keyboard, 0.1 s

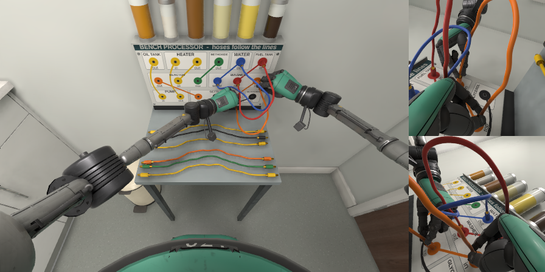R 213 410 537, -45 54 71, -71 -70 8, 0, tips 15 38 125, 16 55 126, 6 43 70, -10 40 62, -21 39 56. L 125 491 537, 38 62 69, -82 57 -5, 0, tips 16 -39 125, 16 -56 126, 7 -44 71, -10 -40 63, -21 -39 57. Base. Head 0 50. Camera 579, 0 80 60, 100 0 0

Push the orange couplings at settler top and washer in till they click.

R> w3 thumb 0 -2 1 index -1 1 1 ring 0 0 -1 little 0 0 -1 L> a1 w6 little 0 -1 -1
